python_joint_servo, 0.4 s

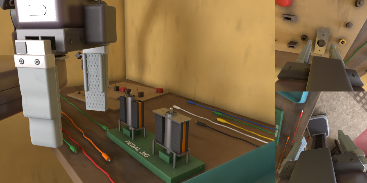R joints -15 -9 38 112 0 40 15, 330 -113 211, 0 0 -100, 0 -100 0, 94. L joints 103 54 17 68 1 41 -131, -46 672 49, 1 0 -100, -46 -89 -1, 52. Torso joints 757. Base. Camera 470 -338 304, -28 93 -25, 96 29 -1
right.servo_j([-0.270, -0.161, 0.660, 1.949, 0.000, 0.696, 0.270])
right.gripper.move(0.094)
left.servo_j([1.793, 0.937, 0.297, 1.189, 0.017, 0.717, -2.280])
left.gripper.move(0.052)
torso.move(0.757)
base.move(0.000, 0.000, 0.000)

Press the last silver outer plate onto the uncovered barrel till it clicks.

left.servo_j([1.790, 0.984, 0.309, 1.165, 0.005, 0.682, -2.270])
